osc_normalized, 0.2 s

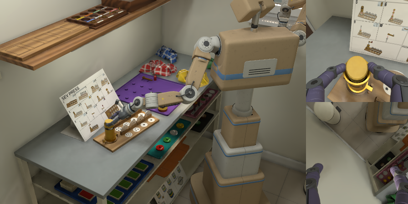R 360 -389 327, 0 0 -100, 0 100 0, 126, tips 0 -74 146, 0 74 147. L -58 838 147, 30 73 -61, 93 -37 1, 39, tips 0 28 146, 0 -28 146. Base. Camera -1690 902 1285, 83 -16 -53, -19 -98 0

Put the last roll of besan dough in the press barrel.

[0.000, 0.000, 0.000, 0.000, 0.000, 0.000, -1.00, 0.000, 0.000, 0.000, 0.000, 0.000, 0.000, 0.000, 0.000, 0.000, 0.000, 0.000, 0.000, 0.34, 0.000, 0.034, 0.005, 0.000, -0.040, 0.004, 0.000, 0.000, 0.000]
